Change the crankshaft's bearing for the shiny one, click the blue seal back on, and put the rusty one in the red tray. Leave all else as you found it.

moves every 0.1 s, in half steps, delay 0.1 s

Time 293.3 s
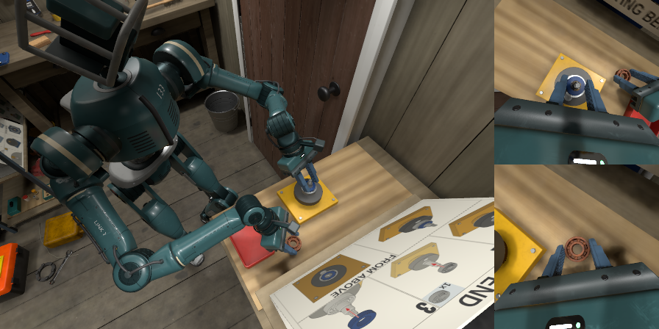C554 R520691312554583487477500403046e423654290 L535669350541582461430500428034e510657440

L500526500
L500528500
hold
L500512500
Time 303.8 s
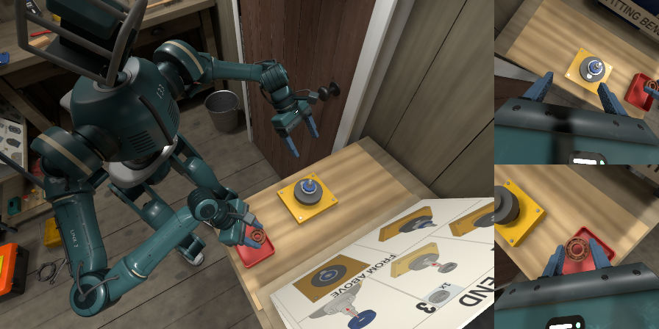C554 R493679314555583492485500401046e403652278 L532650374541583461430500428085e512647458

R494548501
R500534500
R500520500500498498510 L500500500
R500508500500498498505
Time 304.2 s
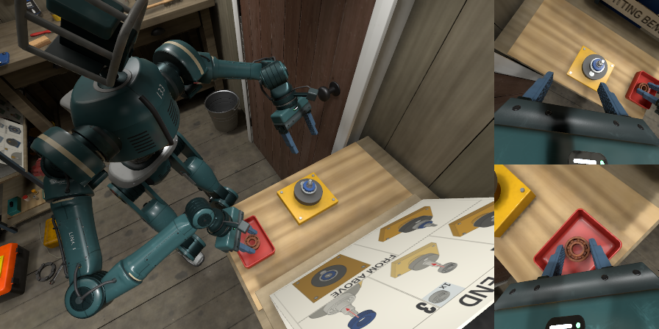C554 R490690314555583492486500401046e398656278 L532650376540583461430500428085e511647460

R500502500500500500500
hold
hold
hold
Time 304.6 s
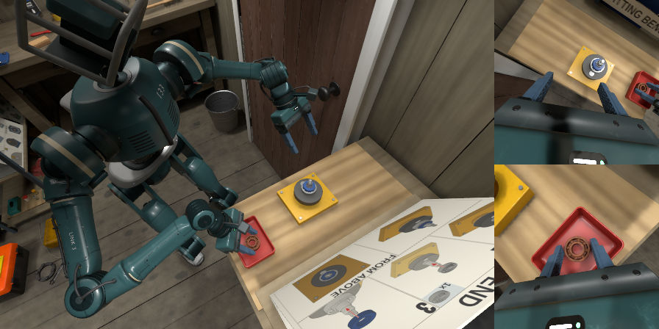C554 R490691314555583493487500401051e398656278 L532650376540583461430500428085e511647460

R500486500
R500468500
R500442500
R496424501
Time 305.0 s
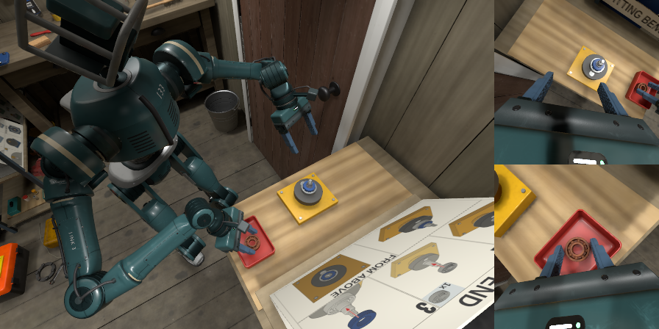C554 R490688314556583492486500401051e399655278 L532650376540583461430500428085e511647460

R481414502
R462416504500500500534
R448424505
R444432504
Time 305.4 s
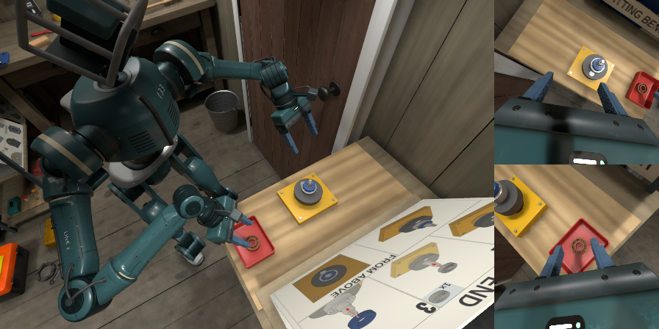C554 R486671315556583493487500401056e400649275 L532650376540583461430500428085e511647460

R456452505
R471470504
R485486501
hold
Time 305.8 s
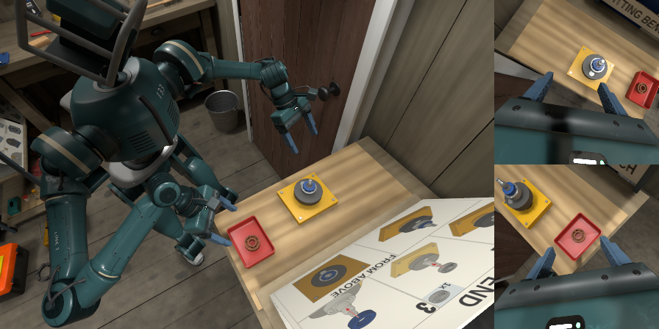C554 R477660316556583493487500401085e396644273 L532650376540583461430500428085e511647460

hold
R500500500
hold
hold
